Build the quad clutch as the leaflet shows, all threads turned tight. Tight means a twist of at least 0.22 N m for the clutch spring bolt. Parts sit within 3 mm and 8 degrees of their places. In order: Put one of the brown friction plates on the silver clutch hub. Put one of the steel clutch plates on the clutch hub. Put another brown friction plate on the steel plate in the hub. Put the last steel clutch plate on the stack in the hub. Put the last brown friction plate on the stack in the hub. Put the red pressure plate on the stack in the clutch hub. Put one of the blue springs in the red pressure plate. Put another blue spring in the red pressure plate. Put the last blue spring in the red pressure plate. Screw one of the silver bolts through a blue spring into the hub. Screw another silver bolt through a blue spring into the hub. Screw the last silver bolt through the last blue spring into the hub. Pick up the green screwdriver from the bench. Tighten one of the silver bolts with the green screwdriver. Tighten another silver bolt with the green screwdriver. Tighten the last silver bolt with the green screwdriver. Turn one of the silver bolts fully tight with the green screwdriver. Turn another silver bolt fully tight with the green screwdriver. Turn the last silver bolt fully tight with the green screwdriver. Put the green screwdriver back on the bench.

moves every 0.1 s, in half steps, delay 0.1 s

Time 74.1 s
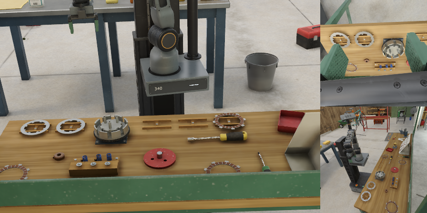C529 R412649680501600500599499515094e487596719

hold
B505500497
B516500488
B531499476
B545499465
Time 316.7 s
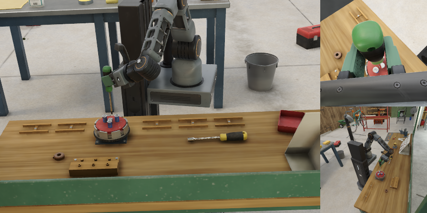C529 R443670606416541536539499592033e509604658

R507496513500440500500
R507496513500440500500
R508498512500440500500
R508498512500446500500
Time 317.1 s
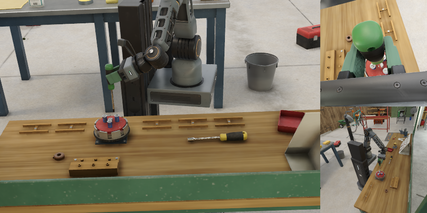C529 R445670608409541495494499600033e515597676

R507498507500454500500
R505498506500466500500
R504498504500478500500
hold
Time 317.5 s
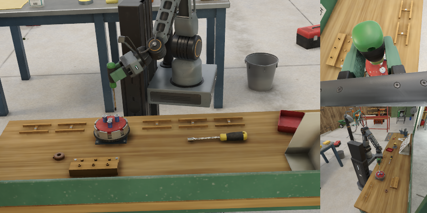C529 R446670610415541468464499593033e518596686

hold
hold
R500510500
R500522500501502501500
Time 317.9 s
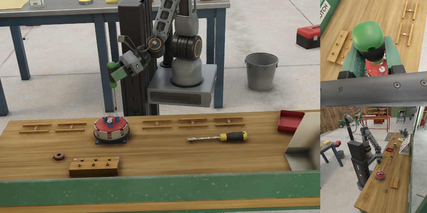C529 R446670610415541466462499593033e518596686

R500526500
R500524500
R499518501500504500500
R500514500500506500500
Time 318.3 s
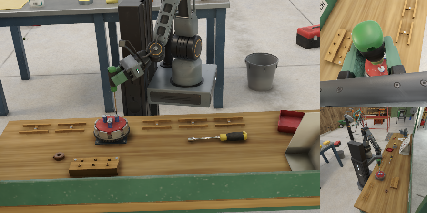C529 R446675611415541467463498593033e516596682

R500508500500512500500
R501508501500520500500
R499508501500528500500
R499508501499532499500
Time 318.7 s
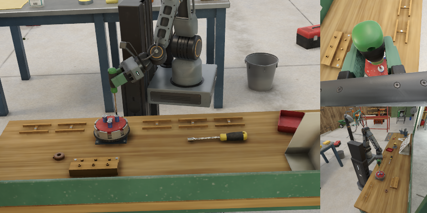C529 R446675611411540477474498597033e515597677

R499508501499536499500
R499508501499538499500
R499508501500536497500
R499508501499536499500
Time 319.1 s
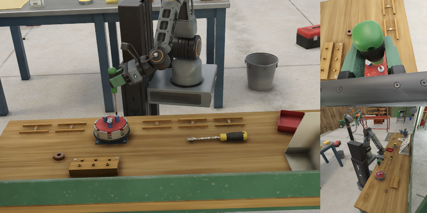C529 R446675611408540501500498600033e513599669

R500508503500538500500
R500508503500538500500
R500508503499538499500
R498508504499538499500
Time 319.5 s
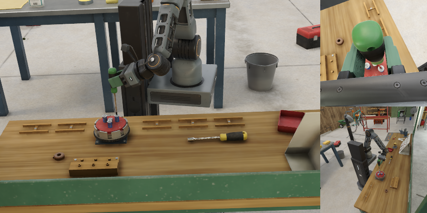C529 R446675611412540525527498596033e510602660

R500508503501538499500
R500508503501538499500
R501508504500538500500
R500508506499538499500
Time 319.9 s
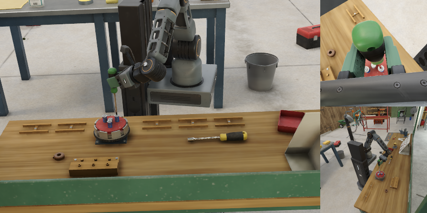C529 R446675611422540548551498586033e507607652

R500508506501538499500
R501508504501538499500
R501508504501540499500
R501508504501540499500
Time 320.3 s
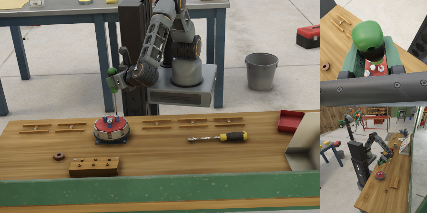C529 R447675612434540564570499572033e504611647

R501508504501538499500
R501508504501538499500
R501508504500536497500
R501508504500530497500
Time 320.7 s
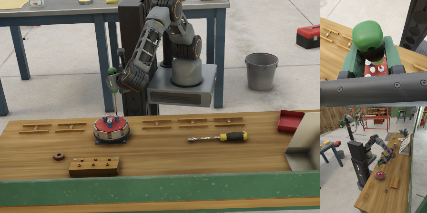C529 R447675612456540581588499548033e498618641

R501508504501524499500
R501508504501516499500
R501508504501510499500
hold
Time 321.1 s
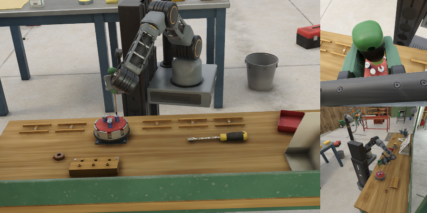C529 R447675612467540586593499536033e496620639

hold
R500500503502498496500
R500492503502494496500
R500480503501492499500
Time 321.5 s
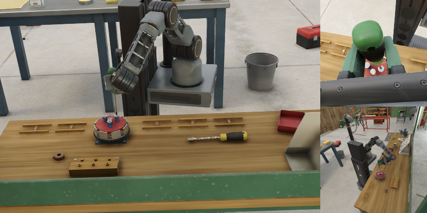C529 R447675612467540585593499537033e496619640

R499474501501488499500
R492484500500478500500
R487494498500466500500
R483496499500454500500
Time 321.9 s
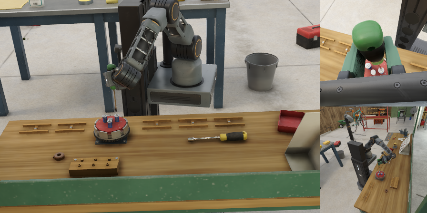C529 R446671612456540581588498548033e499615643

R480496499500446500500
R479496498499440499500
R479496498499438499500
R479496498500440500500
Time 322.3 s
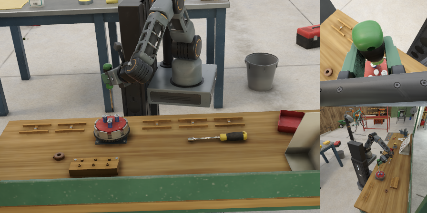C529 R441671612428540557561498579033e505607653

R479496498500438500500
R480496496500440500500
R480496496499440501500
R482498498500446500500
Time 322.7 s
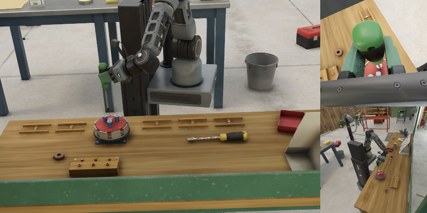C529 R437670611411540519520498598033e510600667

R485498498500454500500
R490498498500466500500
R494498500500478500500
R497498500500488500500
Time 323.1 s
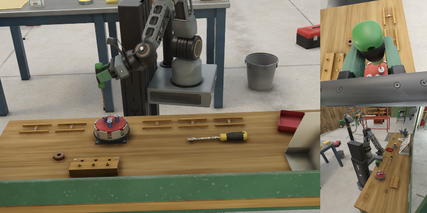C529 R434670611409541491489498599033e512598675

hold
hold
hold
R499504499500496500500
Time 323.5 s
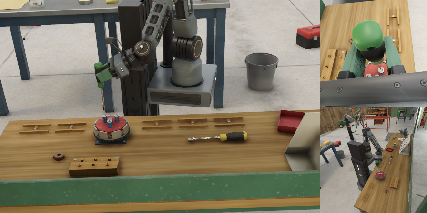C529 R434670611409541488486498599033e512597676

R500510497500490500500
R501514499500490500500
R503516500500492500500
R501520499
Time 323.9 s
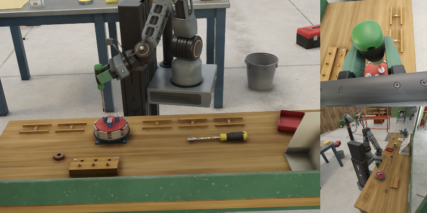C529 R434671610410541483481498598033e512597676

R500522500
R500518500500504500500
R501510501499508501500
R500508500500514500500
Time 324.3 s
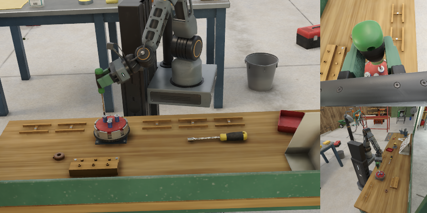C529 R434675611410540483481498598033e510598673

R500508500499520499500
R499508501499528499500
R499508501499534499500
R499508501500538497500
